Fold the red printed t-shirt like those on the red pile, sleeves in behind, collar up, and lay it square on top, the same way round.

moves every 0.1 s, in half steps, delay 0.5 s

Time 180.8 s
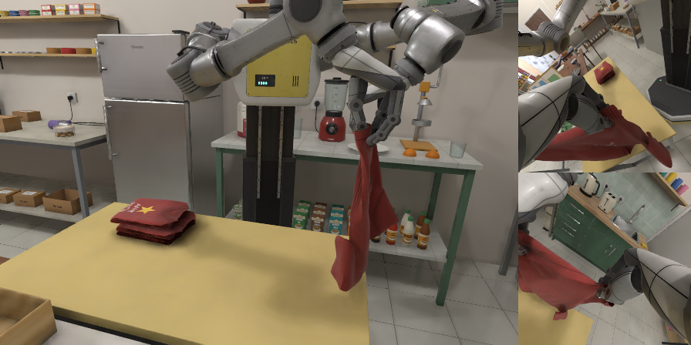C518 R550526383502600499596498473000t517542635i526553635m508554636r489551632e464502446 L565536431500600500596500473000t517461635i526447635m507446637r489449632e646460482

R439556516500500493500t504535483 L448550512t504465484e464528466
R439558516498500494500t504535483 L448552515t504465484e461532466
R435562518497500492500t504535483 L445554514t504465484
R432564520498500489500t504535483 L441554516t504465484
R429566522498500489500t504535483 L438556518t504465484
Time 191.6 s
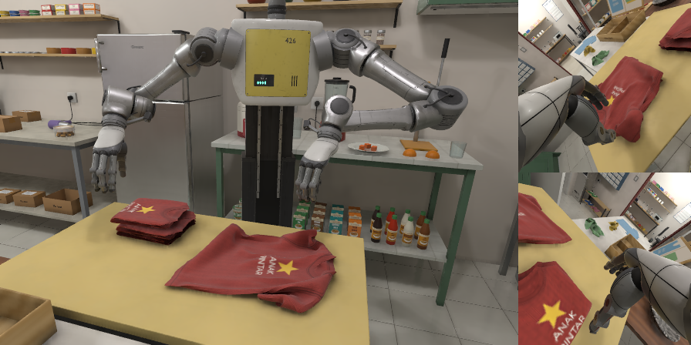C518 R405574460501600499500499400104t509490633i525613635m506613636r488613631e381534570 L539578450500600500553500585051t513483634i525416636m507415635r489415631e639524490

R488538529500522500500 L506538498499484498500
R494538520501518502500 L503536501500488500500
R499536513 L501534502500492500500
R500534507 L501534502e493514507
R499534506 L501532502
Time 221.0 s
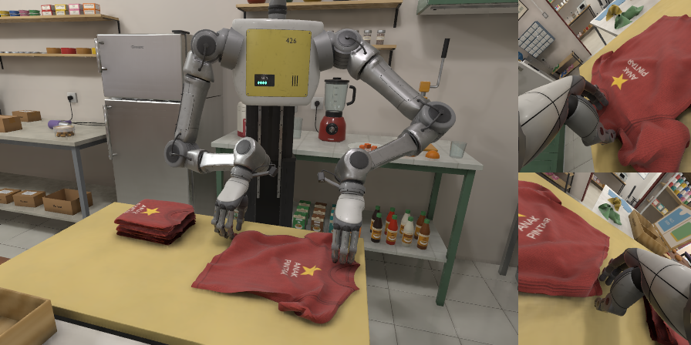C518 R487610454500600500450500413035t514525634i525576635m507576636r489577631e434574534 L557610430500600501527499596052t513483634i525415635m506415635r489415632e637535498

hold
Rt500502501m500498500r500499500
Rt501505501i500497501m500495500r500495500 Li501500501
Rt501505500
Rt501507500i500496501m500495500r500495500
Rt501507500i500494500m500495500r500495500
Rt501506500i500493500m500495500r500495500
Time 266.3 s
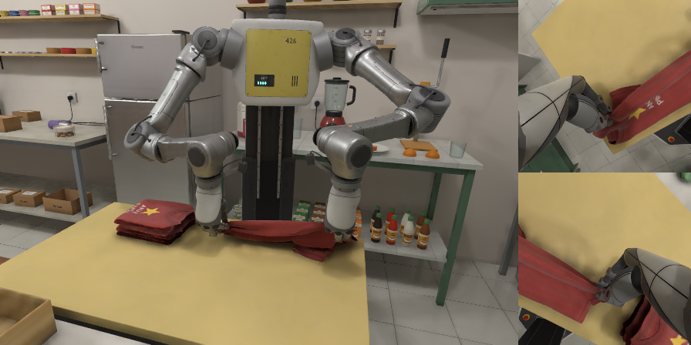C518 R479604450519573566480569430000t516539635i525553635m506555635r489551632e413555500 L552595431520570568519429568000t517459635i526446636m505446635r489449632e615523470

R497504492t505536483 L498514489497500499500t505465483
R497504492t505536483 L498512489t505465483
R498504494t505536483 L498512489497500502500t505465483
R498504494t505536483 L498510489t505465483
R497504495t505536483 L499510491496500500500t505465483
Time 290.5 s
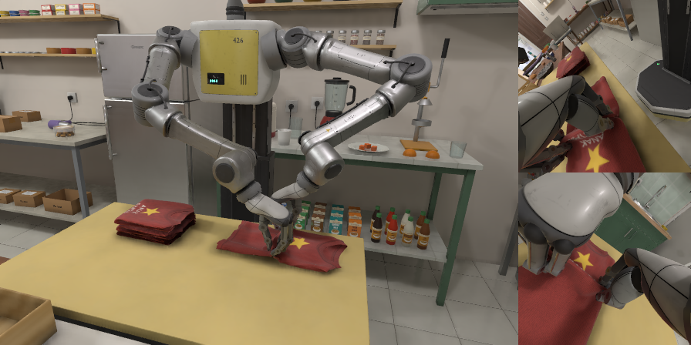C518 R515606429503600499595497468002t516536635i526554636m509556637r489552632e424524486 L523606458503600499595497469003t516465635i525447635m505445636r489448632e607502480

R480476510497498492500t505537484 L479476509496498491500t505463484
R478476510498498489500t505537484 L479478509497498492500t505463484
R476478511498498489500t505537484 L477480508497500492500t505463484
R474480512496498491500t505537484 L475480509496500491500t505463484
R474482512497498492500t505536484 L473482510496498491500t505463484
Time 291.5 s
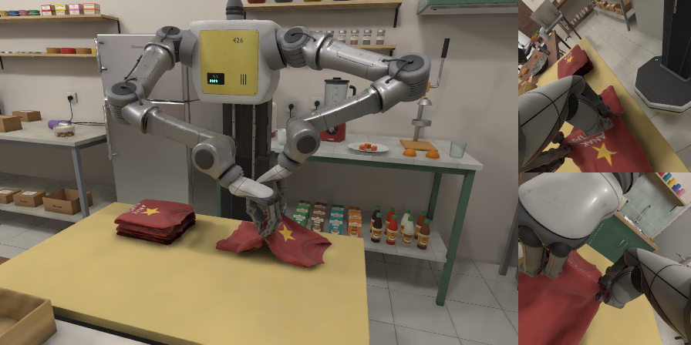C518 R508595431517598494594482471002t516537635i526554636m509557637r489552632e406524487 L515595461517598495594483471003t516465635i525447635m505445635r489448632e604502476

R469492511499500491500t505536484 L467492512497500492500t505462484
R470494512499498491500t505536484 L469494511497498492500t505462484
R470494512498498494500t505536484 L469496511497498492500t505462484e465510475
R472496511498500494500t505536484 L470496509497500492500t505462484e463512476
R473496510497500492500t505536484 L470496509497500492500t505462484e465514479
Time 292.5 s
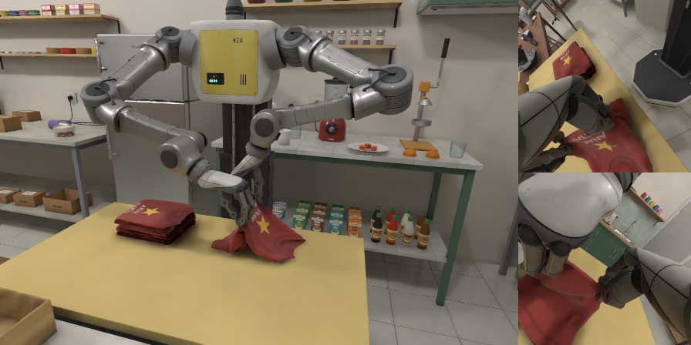C518 R493590435531595491591467473002t516537635i526554636m509557637r489552632e386525493 L499591464531594490591467473003t516465635i525447635m505445635r489448632e589510466

R480496510500498496500t505536484 L479498509500500496500t505462484
R483498511500498496500t505536484 L481498507500500496500t505462484
Rt505536484 Lt505462483
R497498507t505536484 Lt505462483
R500496504t505536484 Lt505462483
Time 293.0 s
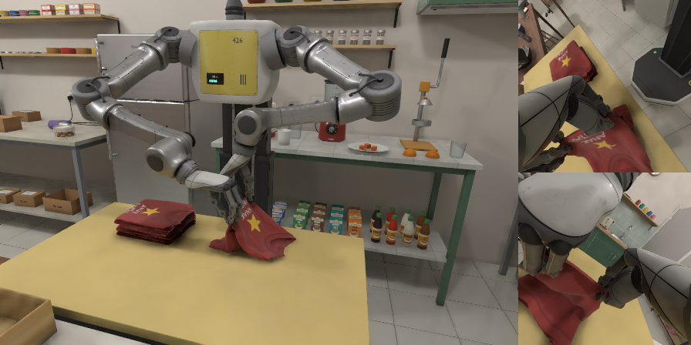C518 R487590436536592489589462474002t516537635i526555636m508557637r489552632e379522495 L493590466537592489589462474002t516465635i525447635m505445635r489448632e581514462

Rt505536484 Lt505462484m500510495
Rt505536484 Lt505462484
Rt505536484 Lt505462483
Rt505536484 Lt505462483
R502498506t505536484 Lt505462483
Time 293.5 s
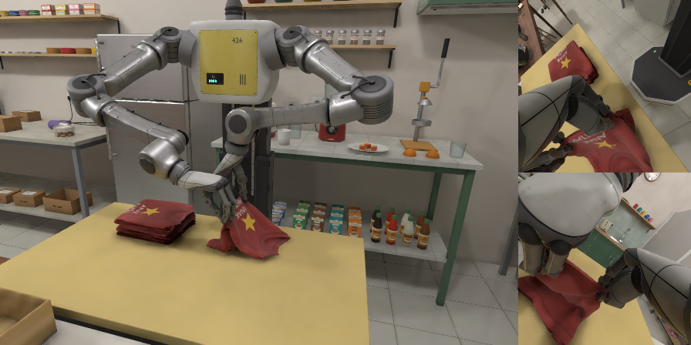C518 R483590437539591489588459475002t516537635i526555636m508557637r489552632e376520496 L489590467539591489588459475002t516465635i525447635m505445635r489448632e576515461

Rt505536484 Lt505462484
Rt505536484 Lt505462484
R500496504t505536484 Lt505462483
Rt505536484 Lt505462483
Rt505536484 Lt505462483
Rt505536484 Lt505462484
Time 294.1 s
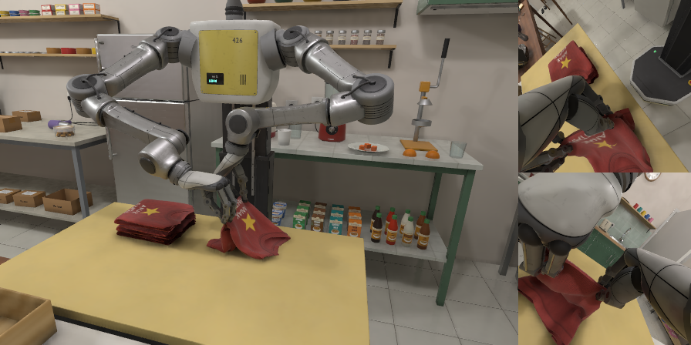C518 R484590437539591489588459475002t516537635i526555636m508557637r489552632e376520496 L490590467539591489588459475002t516465635i525447635m505445635r489448632e576515461

R496496505t505536484 L495498503t505462484
R490496506499500498500t505536484 L489498505499500498500t505462483
R485496510t505536484 L484498508t505462483
R483496511499500498500t505536484 L481498507499500498500t505462483
R482496509499500498500t505536484 L481498507499500498500t505462484
R480496510499500498500t505536484 L479498509499500498500t505462484
R478496510499500498500t505536484 L477496508499500498500t505462483
R479496511501500497500t505536484 L475496509499500498500t505462483
R476496511501500497500t505536484e482506516 L475496509498500497500t505462483
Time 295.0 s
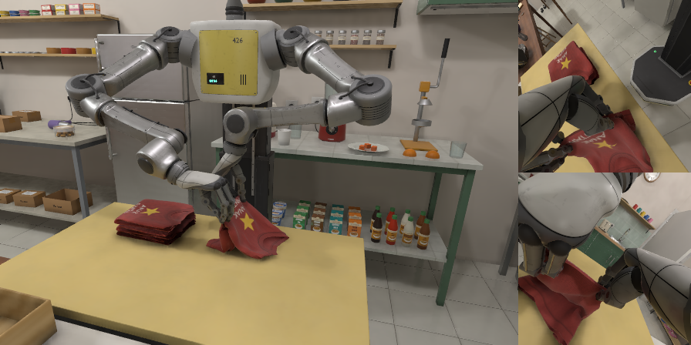C518 R482589438540591489588459475002t516537635i526555636m508557637r489552632e374520497 L488590468540591489588459475002t516465635i525447635m505445635r489448632e574516460

R473494510499500498500t505536484e480506517 L473498510t505462484
R473496510499500498500t505536484e481510522 L472498508499500498500t505462484
R473498510499500498500t505536484e483516525 L472496508499500498500t505462483
R474496512500500496500t505536484e483516525 L470496509499500498500t505462483
R473496513t505536484e483516525 L470496509498500497500t505462483
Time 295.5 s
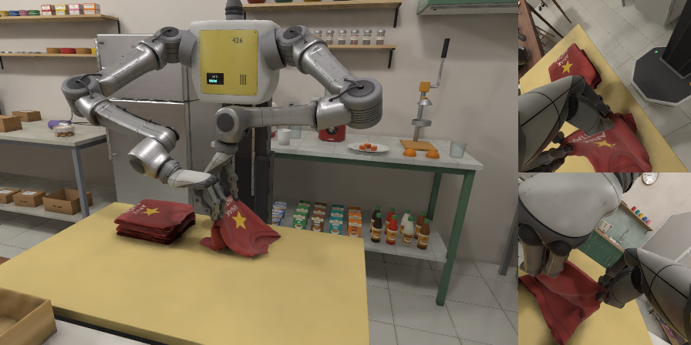C518 R476589440541590488587457475002t516537635i526555636m508557638r489552632e370521500 L482590469541590488587457475002t516465635i525447635m505445635r489448632e568518458

R472496511t505536484e483514525 L470496509t505462484
R470496509499500498500t505536484e485512524 L472496511501500497500t505462484
R472496511t505536484 L473498510501500497500t505462483
R475494509t505536484 L473498510499500498500t505462483
R475496509499498498500t505536484 L472496508499500498500t505462483
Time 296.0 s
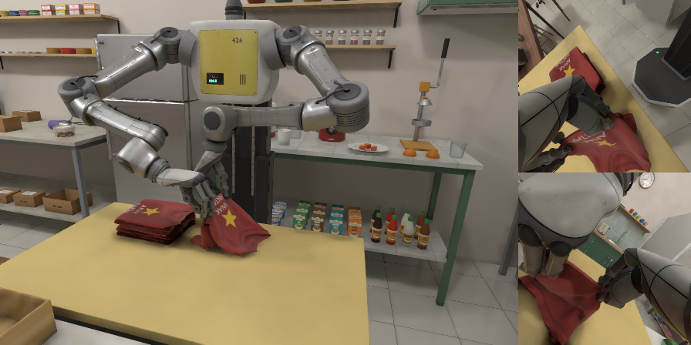C518 R469589441543589487586455475002t516537635i526555636m508558638r489552632e364522506 L475590471543589487586455475002t516465635i525447635m505445635r489448632e559520456

R475496509t505536484 L473496510499500498500t505462483
R476498511501500497500t505536484 L475496509499500498500t505462483
R478496510t505536484 L477498508499500498500t505462483
R478496507t505536484 L478496507499500498500t505462483
R481498507t505536484 L479496509t505462483
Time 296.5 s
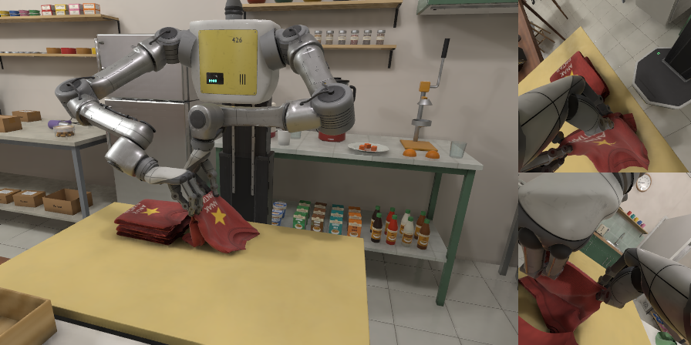C518 R461588444545589487585454475002t516538635i527555636m508558638r489552632e359524512 L467589473546588487585453476002t516465635i525447635m505445635r489448632e550522454

R483496506t505536484 L484498508499500498500t505462483
R485496507499500498500t505536484 L485498507t505462483
R492498505t505536484 L492498505t505462483
Rt504536484 Lt505462483
Rt504536484 L501498502t505462483
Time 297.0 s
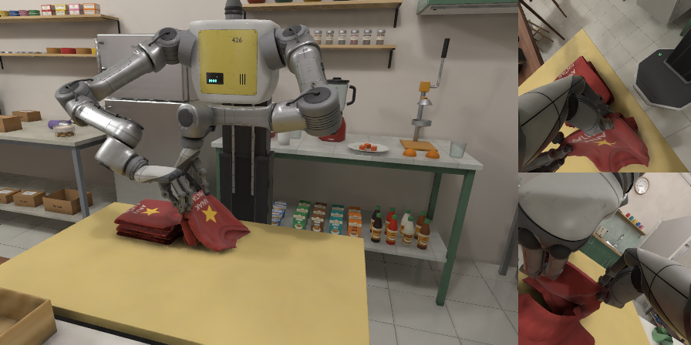C518 R454587446546588487584452476002t516538635i527555636m508558638r489552632e355526518 L460589475547587487584451476002t516465635i525447635m505445635r489448632e541523454

Rt504536484 Lt505462483
Rt504536484 Lt505462483
R501498502t504536484 Lt505462483
Rt504536484 Lt505462483
R503498501t504536484 L504500502t505462483
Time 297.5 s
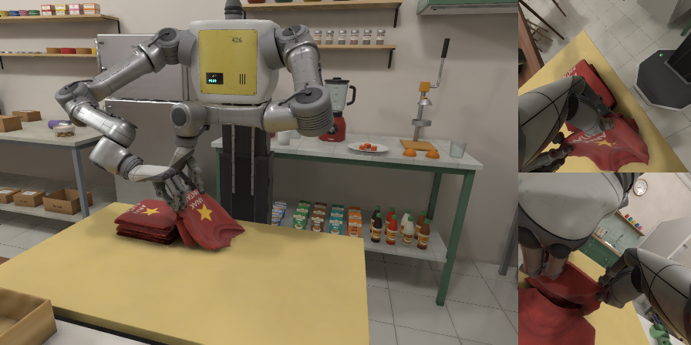C518 R451587447547587486584451476002t516538635i527555636m508558638r489552632e353527521 L457588476548587486583450476002t516465635i525447635m505445635r489448632e537523454

Rt504536484 Lt505462483
R503498501t504536484 Lt505462483
Rt504536484 Lt505462483
Rt504536484 Lt505462483
Rt504536484 Lt505462483
Rt504536484 Lt505462483
Rt504536484 Lt505462483
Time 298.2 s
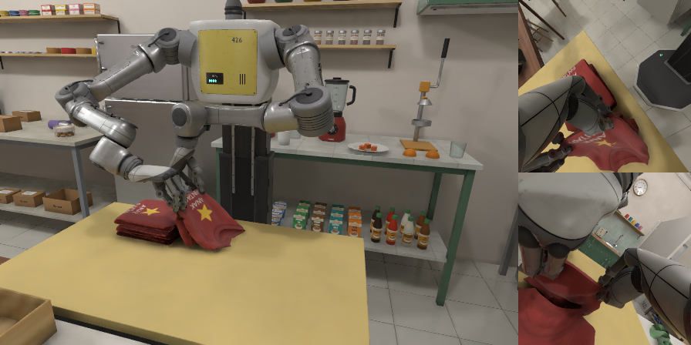C518 R451587446547587486584451476002t516538635i527555636m508558638r489552632e354527521 L457589476548587486583450476002t516465635i525447635m505445635r489448632e537523454

R499498503t504536484 L499496503t505462483
R493496504t504536484 L495494503499500498500t505462483
R489494505t504536484 L489494505t505462483
R485492507499500498500t504536484 L484494505499500498500t505462483
R483492506t504536484 L483492506t505462483
R481492507501500497500t504536484 L481492507499500498500t505462483
R479492509501500497500t504536484e491502513 L478492507t505462483
R478492507498500497500t504536484e491502513 L477494508499500498500t505462483
R478494507t504536484 L477494508499500498500t505462483
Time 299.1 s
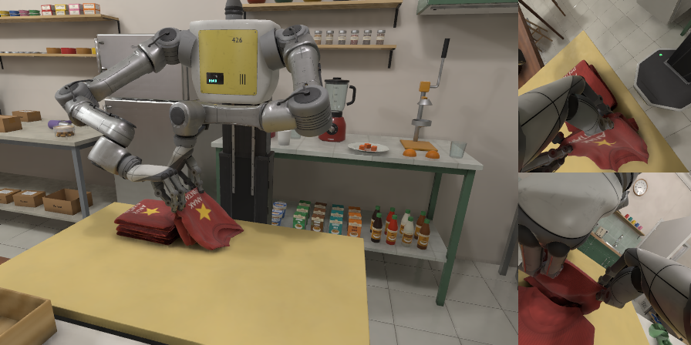C518 R449587447547587486584451476002t516538635i527555636m508558638r489552632e353527522 L456588477549586486583449476002t516465635i525447635m505445635r489448632e535523454

R475496509t504536484 L477494508498500497500t505462483
R475496509501498497500t504536484 L475496509t505462483
R477496508t504536484 L475498509499500498500t505462483
R477496508499500498500t504536484 L477498508t505462483
R477496508499500498500t504536484 L478496507499500498500t505462483
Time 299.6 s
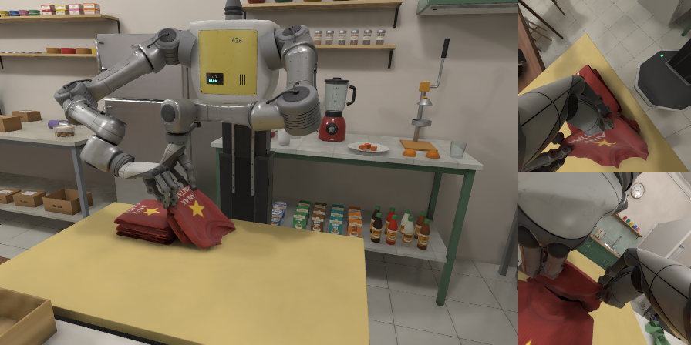C518 R444585448549586486583449476002t516538635i527555636m508558638r489552632e350527526 L450586478550585485582448476002t516465635i525447635m505445635r489448632e528523454

R479498509501500497500t504536484 L479496509t505462483
R481498507501500497500t504536484 L479498509499500498500t505462483
R483498506499500498500t504536484 L483498506t505462483
R484498505499500498500t504536484 L484498505t505462483
R492498505t504536484 L491498504500500500500t505462483
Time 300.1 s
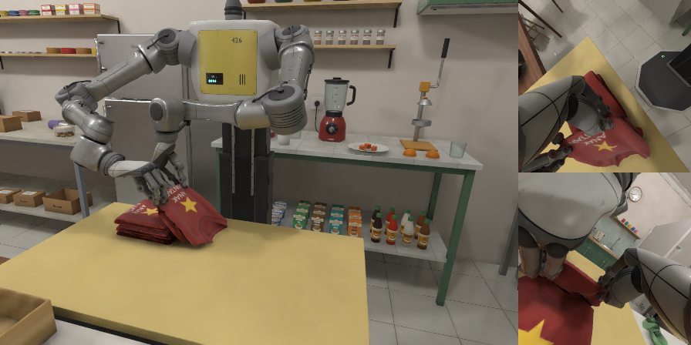C518 R437584450551585485582447477002t516538635i527555636m508558638r489552632e347528531 L443586480552584485581446477002t516465635i525448635m505445635r489448632e520522454

R498498504t504536484 Lt505462483
Rt504536484 Lt505462483
Rt504536484 Lt505462483
Rt504536484 Lt505462483
Rt504536484 Lt505462483
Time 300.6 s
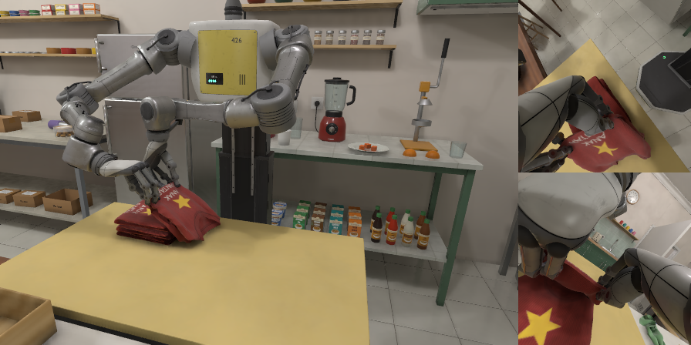C518 R431584451552584485581445477002t516538635i527555636m508558638r489552632e346529536 L437586481553583484580444477002t516465635i525448635m505445635r489448632e513522456

R501498502t504536484 L499500503t505462483
R497498502t504536484 L496500505499500498500t505462483
R492500503499500498500t504536484 L493500504t505462483
R489500505t504536484 L489500505499500498500t505462483
R487502509499500498500t504536484 L487502506500500496500t505462483
R484502508499500498500t504536484e499502506 L485502507t505462483
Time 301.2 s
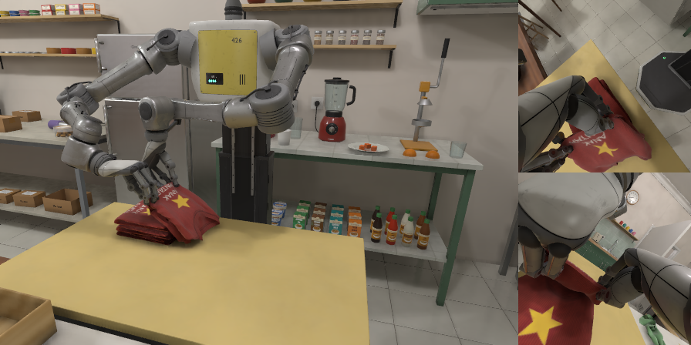C518 R430584452553584485581445477002t516538635i527555636m508558638r489552632e345529536 L436586481553583484580444477002t516465635i525448635m505445635r489448632e512522456

R483502506500500496500t504536484e500504504 L484502508498500497500t505462483
R484502505t504536484 L483504506498500497500t505462483
R484506508499500498500t504535484 L481504507498500497500t505462483
R481506507499500498500t504535484 L481506507498500497500t505462483
R481504507500498496500t504535484 L480506510498500497500t505462483
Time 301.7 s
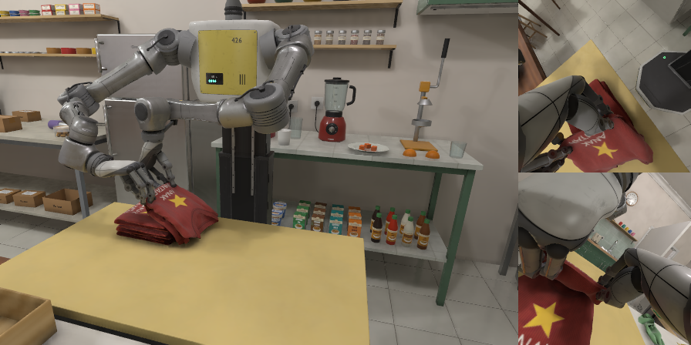C518 R427585453553583484580444477002t516538635i527555636m508558638r489552632e345530538 L434586482556582484578442477002t516465635i525448635m505445635r489448632e508522457

R481506507t504536484 L481506507498500497500t505462483
R481508507498500497500t504535484 L481506507498500497500t505462483
R481508507t504535484 L481508507500500496500t505462483
R483506506501500497500t504535484 L481508507t505462483
R484508508501500497500t504535484 L483508506499500498500t505462483
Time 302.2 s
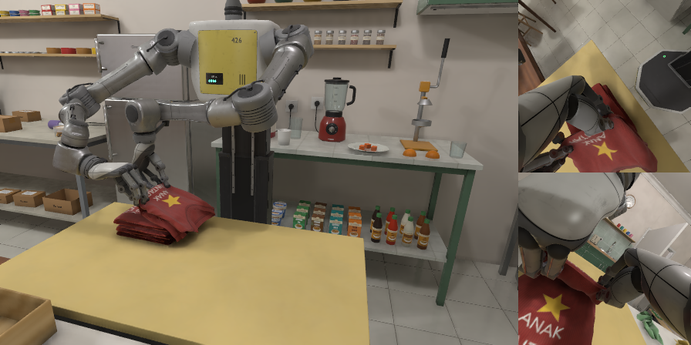C518 R422586454556582484578442477002t516538635i527555636m508558638r489552632e344531541 L428588484559579483576439478002t516465635i525448635m505445635r489448632e501522460

R485510507499500498500t504535484 L485508507498500497500t505462483
R485508507498500497500t504535484 L487508506498500497500t505462483
R487506506t504535484 L487506506t505462483
R489506505t504535484 L490506506499500498500t505462483e477490508
R491504504t504535484 L493506504t505462483e476482503
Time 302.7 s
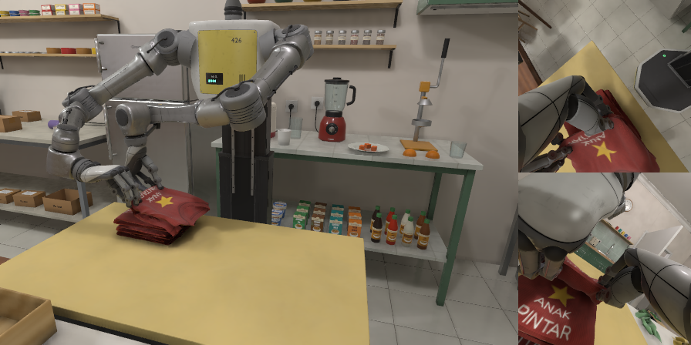C518 R416588456558579483576439478002t516538635i527555636m508558638r489552632e345533544 L422590486562577483574436479002t516465635i525448635m505445635r489448632e493522464

R495502503t504535484 L497502502t505462483
Rt504535484 Lt505462483
Rt504535484 Lt505462483
R503498501499498498500t504535484 Lt505462483
R503498501t504535484 Lt505462483
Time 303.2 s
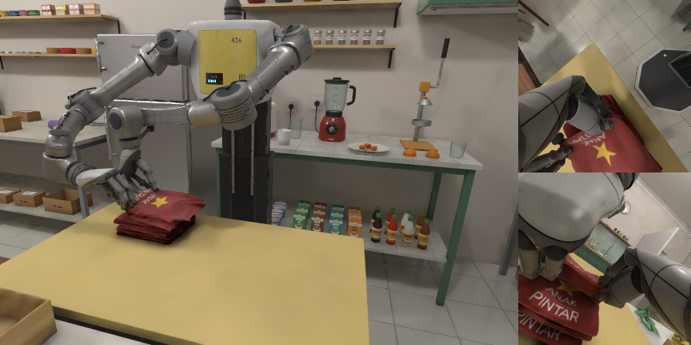C518 R412591457560578482575437478002t516538635i527555636m508558638r489552632e345535546 L418593487564575482572433480002t516465635i525448635m505445635r489448632e487522467

R503498501500500500500t504535484 Lt505462483
Rt504535484 Lt505462483
Rt504535484 Lt505462483
Rt504535484 Lt505462483
Rt504535484 Lt505462483
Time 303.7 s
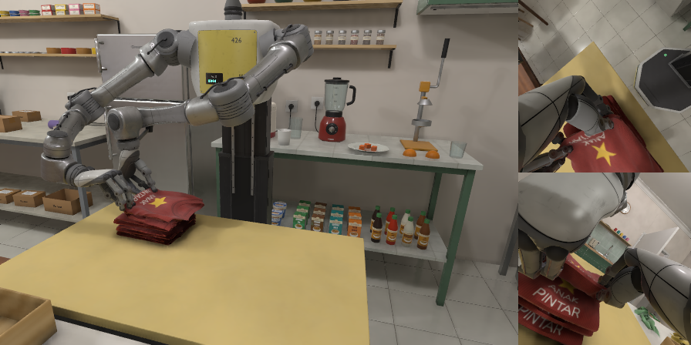C518 R411591457560578483575437479002t516538635i527555636m508558638r489552632e346536546 L418593487564575482572433480002t516465635i525448635m505445635r489448632e486520467

Rt504535484 Lt505462483
R504496502t504535484 Lt505462483
Rt504535484 Lt505462483
Rt504535484 Lt505462483
Rt504535484 Lt505462483
Rt504535484 Lt505462483
R501500502t504535484 L499500503499500498500t505462483
R497500502499500498500t504535484 L497502502t505462483e486490504
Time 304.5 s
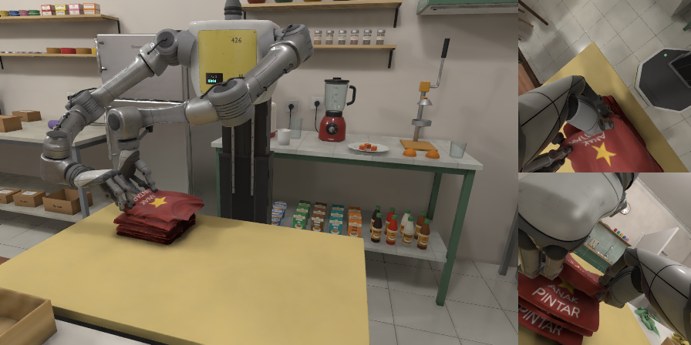C518 R411591457561578483575437479002t516538635i527555636m508558638r489552632e346536546 L418593487564575482572433480002t516465635i525448635m505445635r489448632e486520467

R493502504t504535484 L493502504499500498500t505462483e479482504
R492504505501500497500t504535484 L492502505499500498500t505462483e475480506
R492504505500500496500t504535484 L491504504498500497500t505462483e476486511
R492504505t504535484 L492504505t505462483
R491506504499500498500t504535484 L492504505499500498500t505462483
R491506504499500498500t504535484 L493506504t505462483
R493506504499500498500t504535484 L493508504499500498500t505462483
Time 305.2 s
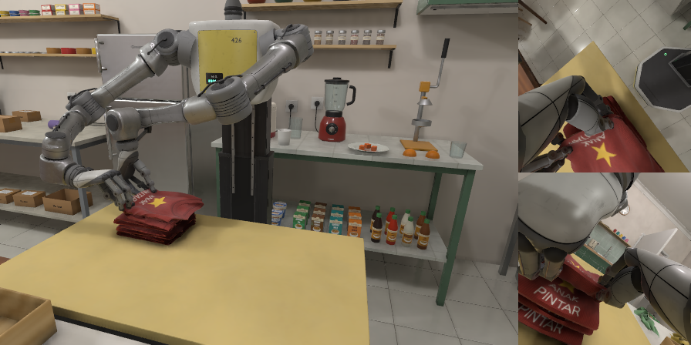C518 R410592457561577482574436479002t516538635i527555636m508558638r489552632e346536547 L417594487565574481571432480002t516465635i525448635m505445635r489448632e483518467

R495506503499500498500t504535484e503502493 L495506503t505462483
R496506505t504535484 L495506503t505462483
R498506504t504535484 L497506502500500500500t505462483
R499504503t504535484 L499504503t505462483
Rt504535484 Lt505462483
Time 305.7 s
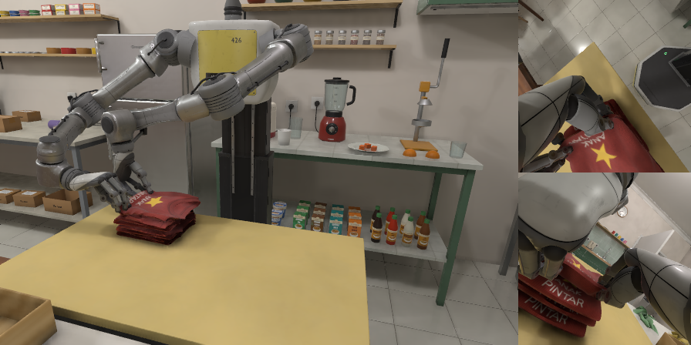C518 R407594458563575482572434479002t516538635i527555636m508558638r489552632e347538548 L414595488567572481569430481002t516465635i525448635m505445635r489448632e479517470

Rt504535484 L503502501t505462483
Rt504535484 Lt505462483
Rt504535484 Lt505462483
Rt504535484 Lt505462483
Rt504535484 Lt505462483
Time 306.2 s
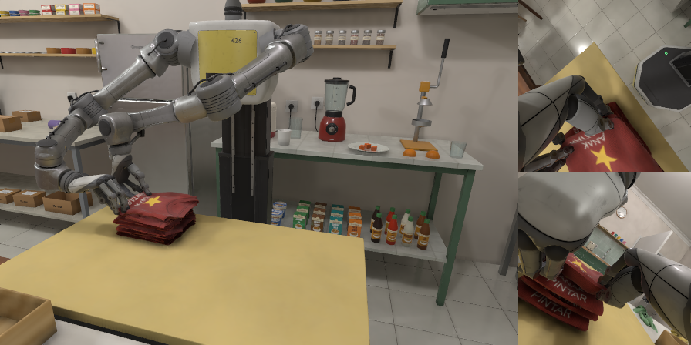C518 R406595459564575481572433480002t516538635i527556636m508558638r489552632e347538548 L412597488568571481568430481002t516465636i525448635m505447635r489448632e476518472

Rt504534485i493479490m498486492 Lt505463484i495518491
R501498502t502522491i496490495m498495495r500507500 Lt503475490i499505498m501500498r500493501
R501496502t499500498i499509500m499512500r500522502 L503498501t500496497i501487502m501489501r500486501
Rt498486500i499519500m499517498r500521500 L503496501t498510499i500478501m501479501r500477500
R501494502t497483500i500520499m499514498 Lt498515500i499478499m501481501r500484499
Rt497484500i499516498m499511498r500508498 L502498503t497516500i500484498m501484500r500492499
R500496500t499494500i499506499m499505500r500506499 L502500503501500497500t499506500i499482498m501483501r500494500
R500496500i499501500 L503498501i499484499m500485501r500495500
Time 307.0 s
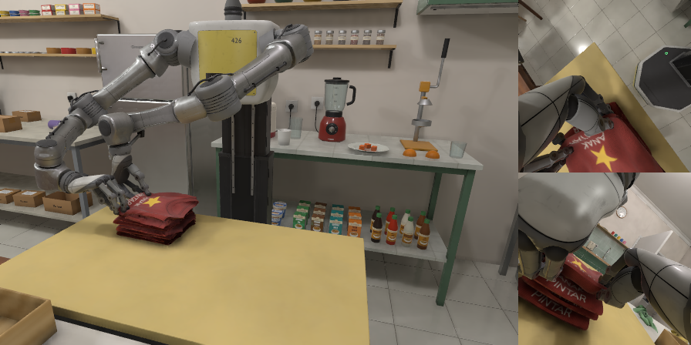C518 R406595459564575481572433480003t517539634i526558637m508560637r489555632e347538548 L412597488568571481569430481003t516464635i526445636m506445635r489445632e476518473

R501494502t500499501i500499501 L503498501t500498500i499486500m500486502
R501494502t500501500 L503498501500500500500i500491501
R501494502i500499500 Li501498503m500500502
R501494502 L504498502i501501502
R501494502 L504498502i501502502m500504501
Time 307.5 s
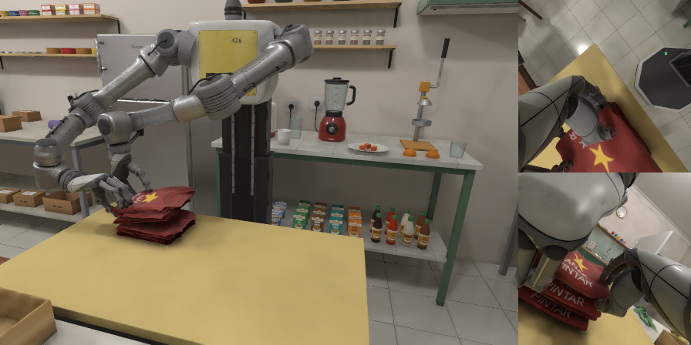C518 R405595459564575481572433480039t514523634i525579635m507578635r489578631e347538548 L412596489568571481568429481038t514478634i524424633m507425633r489425632e476517473

R501494502 L503498501i501499501m500499500
R501494502 L501498502t501491499i500501500m500499500r500503500
R499494503 L501496502t501484497i500504500m500501500
L499496503t500501500i500500501m500499501r500499500
R497496502 L498496504r500498500
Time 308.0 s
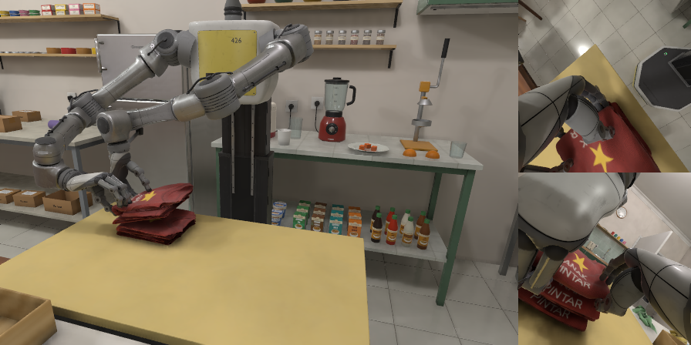C518 R405594459564575481572433480038t514523634i525578635m507578636r489579631e346537548 L411595489568571481568429481039t514476634i524421634m506421635r489422631e476517473

R495494503 L498496504m500498501
R493494504 L496496505m500498501
R492496505 L493496504i501498500
R487496506 L493496504
R487496506 L493496504
